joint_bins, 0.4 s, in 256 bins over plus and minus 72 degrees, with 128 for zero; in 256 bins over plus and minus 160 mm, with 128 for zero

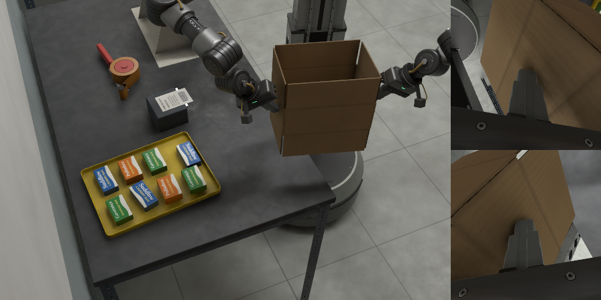R joints 83 52 -98 99 -58 29 144, 468 -240 257, -21 60 -77, -11 -80 -59, 0. L joints 64 31 -69 105 -70 4 165, 451 54 257, -17 -62 -77, 18 -79 59, 0. Torso joints 874. Base. Camera 1573 -426 1397, -64 2 -77, 6 100 -2

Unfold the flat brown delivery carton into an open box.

128 128 128 128 128 128 128 0 128 128 128 128 128 128 128 0 128 130 128 131
